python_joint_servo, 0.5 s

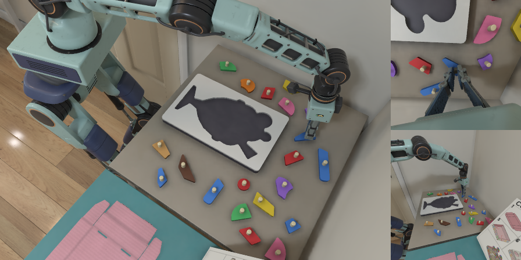R joints 6 78 25 44 -29 57 11, 736 37 779, 10 0 -99, -5 100 0, 10. Torso joints 369. Base. Camera 563 -558 1634, -16 49 -86, 95 31 0
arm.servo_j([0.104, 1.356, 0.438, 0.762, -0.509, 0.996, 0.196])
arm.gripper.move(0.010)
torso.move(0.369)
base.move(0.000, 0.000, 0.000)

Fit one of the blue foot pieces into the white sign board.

arm.servo_j([0.113, 1.294, 0.435, 0.813, -0.496, 1.009, 0.218])
arm.gripper.move(0.000)
